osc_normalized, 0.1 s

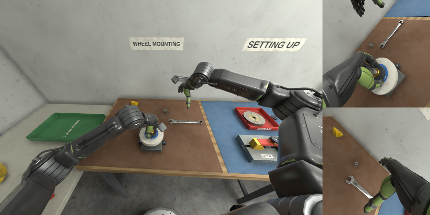R 555 -276 1070, 0 0 -100, 99 -11 0, 96, tips 15 -29 113, 21 122 113, 4 124 114, -12 124 110, -29 118 91. L 445 -66 985, 0 1 -100, -81 59 0, 48, tips 15 -15 124, 21 -78 126, 4 -79 126, -13 -71 122, -27 -73 110. Base. Head -15 40. Camera 106 -24 1431, 74 -20 -65, -26 -97 0

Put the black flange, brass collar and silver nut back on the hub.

[0.000, 0.000, 0.000, 0.000, 0.000, 0.000, -1.00, 0.000, 0.000, 0.000, 0.000, 0.000, 0.000, 0.000, 0.000, 0.000, 0.000, 0.000, 0.000, 0.000, 0.000, 0.000, -0.003, -0.001, -0.002, 0.000, 0.000, 0.000, 0.28, 0.000, 0.044, 0.000, 0.000, -0.025, 0.000, -0.001, -0.026, 0.001, 0.001, -0.011, 0.001, 0.000, -0.007, 0.000, 0.000, 0.000, 0.000, 0.000, 0.000]
